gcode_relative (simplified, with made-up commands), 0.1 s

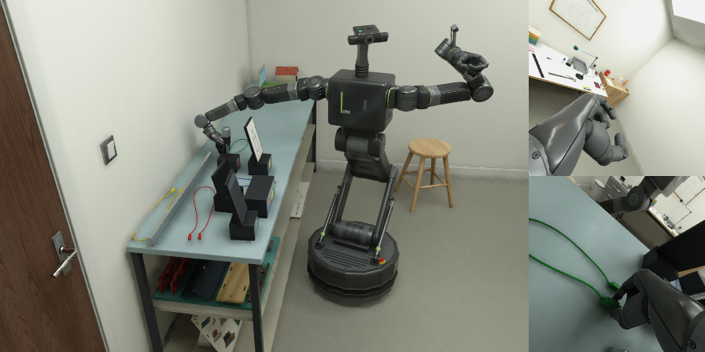R 270 -652 23, 0 0 -100, -30 95 0, 0, tips 15 35 123, 17 55 125, 6 44 65, -9 41 57, -21 40 52. L 215 490 578, 98 11 -17, 12 -99 4, 16, tips 17 -25 106, 17 -69 107, 6 -44 74, -10 -40 66, -21 -39 60. Base. Camera 2084 655 1078, -76 -45 -47, -48 87 -5

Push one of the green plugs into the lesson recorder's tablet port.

T1 G91 G1 X0.0 Y0.0 Z10.6 A0.0 B0.0 C0.0 S0.6
T1 M100 (middle) 0.0 1.1 -1.4
T1 M100 (ring) -0.9 0.6 -0.7
T2 G91 G1 X0.0 Y0.0 Z0.0 A0.0 B0.0 C0.0 S16.7
